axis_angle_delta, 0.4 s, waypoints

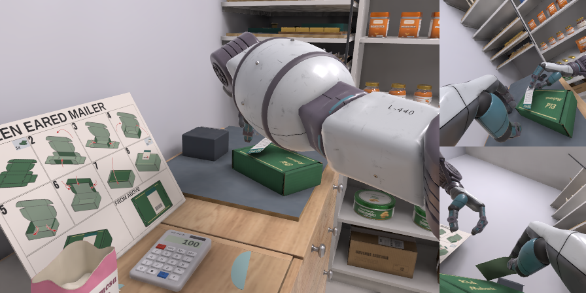R 729 -120 131, 93 24 -28, 31 -12 94, 0, tips 22 51 153, 25 67 155, 9 55 79. L 767 55 190, 13 -31 -94, -33 88 -34, 38, tips 22 -29 153, 30 -87 154, 6 -87 154. Base. Camera 466 859 422, 40 -86 -31, -90 -43 1

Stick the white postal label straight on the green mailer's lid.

right position: -0.3 -0.2 -0.5; rotation: -0.02 0.11 0.99 0.3; thumb: 0.1 0.8 -0.3; index: 0.2 -1.0 -0.4; middle: 0.0 0.0 0.0
left position: 0.0 0.0 0.0; gripper: 3.7; thumb: 0.0 0.0 0.0; index: 0.0 0.0 0.0; middle: 0.1 0.0 0.0
base: 0.0 0.0 0.0
